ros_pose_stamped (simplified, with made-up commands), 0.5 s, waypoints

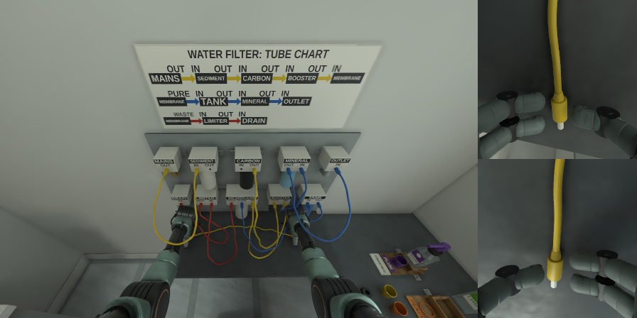R 499 -292 12, 0 -22 -97, 98 -21 5, 22, tips 0 -20 129, 12 19 131, -12 19 131. L 492 275 11, 0 22 -98, -97 -23 -5, 22, tips 0 20 129, 12 -19 130, -12 -19 130. Base. Head 0 41. Camera 137 -1 861, 75 0 -66, 0 -100 0
right_pose: {position: {x: 0.4992, y: -0.2917, z: 0.0117}, orientation: {x: 0.775, y: 0.622, z: -0.071, w: 0.087}}
right_gripper: {position: 0.0215}
right_thumb: {thumb_x: 0.0000, thumb_y: -0.0200, thumb_z: 0.1294}
right_index: {index_x: 0.0115, index_y: 0.0186, index_z: 0.1309}
right_middle: {middle_x: -0.0115, middle_y: 0.0186, middle_z: 0.1308}
left_pose: {position: {x: 0.4915, y: 0.2745, z: 0.0109}, orientation: {x: -0.781, y: 0.615, z: 0.070, w: 0.084}}
left_gripper: {position: 0.0217}
left_thumb: {thumb_x: 0.0000, thumb_y: 0.0202, thumb_z: 0.1291}
left_index: {index_x: 0.0115, index_y: -0.0187, index_z: 0.1305}
left_middle: {middle_x: -0.0115, middle_y: -0.0186, middle_z: 0.1304}
base: {forward: 0.0000, left: 0.0000, turn_left: 0.000}
head: {pan: 0.001, tilt: 0.714}

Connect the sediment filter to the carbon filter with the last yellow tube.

right_pose: {position: {x: 0.4985, y: -0.2872, z: -0.0003}, orientation: {x: 0.775, y: 0.622, z: -0.071, w: 0.086}}
right_gripper: {position: 0.0211}
right_thumb: {thumb_x: 0.0000, thumb_y: -0.0201, thumb_z: 0.1294}
right_index: {index_x: 0.0115, index_y: 0.0185, index_z: 0.1310}
right_middle: {middle_x: -0.0115, middle_y: 0.0185, middle_z: 0.1309}
left_pose: {position: {x: 0.4922, y: 0.2703, z: -0.0014}, orientation: {x: -0.780, y: 0.616, z: 0.076, w: 0.083}}
left_gripper: {position: 0.0219}
left_thumb: {thumb_x: 0.0000, thumb_y: 0.0204, thumb_z: 0.1292}
left_index: {index_x: 0.0115, index_y: -0.0190, index_z: 0.1306}
left_middle: {middle_x: -0.0115, middle_y: -0.0189, middle_z: 0.1305}
base: {forward: 0.0000, left: 0.0001, turn_left: 0.000}
head: {pan: 0.001, tilt: 0.716}
